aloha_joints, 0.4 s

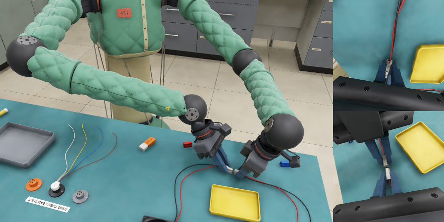R joints 89 22 -102 85 71 -44 -149, 945 93 867, 45 39 -80, 66 -75 0, 13. L joints 68 17 -51 54 72 -108 -107, 982 128 866, -26 -23 -94, 66 -75 0, 13. Torso joints 622. Camera 1411 -251 1495, -76 25 -61, 31 95 1
[1.187, 0.288, -0.887, 0.947, 1.265, -1.880, -1.868, 0.12, 1.545, 0.377, -1.773, 1.476, 1.233, -0.776, -2.592, 0.11, 0.622]

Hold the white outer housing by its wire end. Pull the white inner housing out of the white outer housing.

[1.186, 0.287, -0.889, 0.946, 1.262, -1.876, -1.871, 0.00, 1.547, 0.375, -1.780, 1.474, 1.239, -0.776, -2.592, 0.00, 0.625]
